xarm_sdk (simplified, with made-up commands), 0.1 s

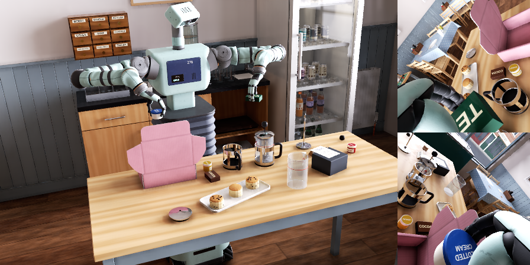R 399 -244 310, 6 6 -100, 71 70 8, 44, tips 13 10 104, 18 67 105, 4 66 105. L 399 237 309, 0 0 -100, -71 71 0, 44, tips 13 -11 104, 18 -67 105, 3 -67 106. Base. Camera 2054 -630 897, -87 31 -38, 35 94 -6
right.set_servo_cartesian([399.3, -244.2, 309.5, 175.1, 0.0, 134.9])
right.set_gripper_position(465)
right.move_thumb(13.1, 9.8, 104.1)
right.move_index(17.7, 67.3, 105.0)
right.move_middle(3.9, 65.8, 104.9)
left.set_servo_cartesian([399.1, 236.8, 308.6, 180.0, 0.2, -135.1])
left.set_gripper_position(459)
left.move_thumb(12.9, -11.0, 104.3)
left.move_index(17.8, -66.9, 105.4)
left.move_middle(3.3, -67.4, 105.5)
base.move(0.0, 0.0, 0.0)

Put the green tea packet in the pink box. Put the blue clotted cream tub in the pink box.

right.set_servo_cartesian([399.3, -243.9, 309.8, 175.2, 0.2, 134.9])
right.set_gripper_position(310)
right.move_thumb(12.9, 17.6, 103.6)
right.move_index(17.9, 62.3, 105.3)
right.move_middle(4.2, 63.4, 104.3)
left.set_servo_cartesian([399.0, 237.0, 308.6, 180.0, 0.2, -135.1])
left.set_gripper_position(305)
left.move_thumb(13.1, -19.9, 103.3)
left.move_index(17.6, -61.9, 104.3)
left.move_middle(3.3, -64.3, 104.5)
base.move(-14.4, -51.5, -1.0)
